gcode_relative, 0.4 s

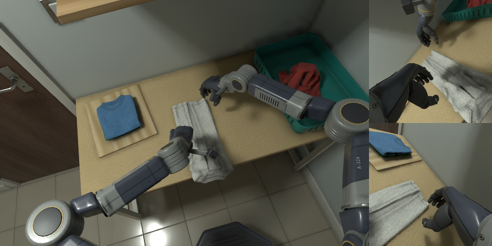R 690 -66 902, -4 8 -100, 89 45 0, 44, tips 15 17 124, 21 76 125, 4 76 125, -13 77 122, -28 79 109. L 510 73 922, 1 0 -100, -94 33 -1, 43, tips 15 -18 124, 21 -76 125, 4 -76 125, -13 -76 122, -27 -78 109. Base. Camera 201 97 1687, 47 -4 -88, -25 -96 -9

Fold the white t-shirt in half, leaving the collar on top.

T1 G91 G1 X2.7 Y1.1 Z-1.6 A-0.2 B-0.1 C-0.2 S44.1
T2 G91 G1 X54.0 Y5.5 Z-1.0 A-0.7 B0.7 C-1.5 S43.3
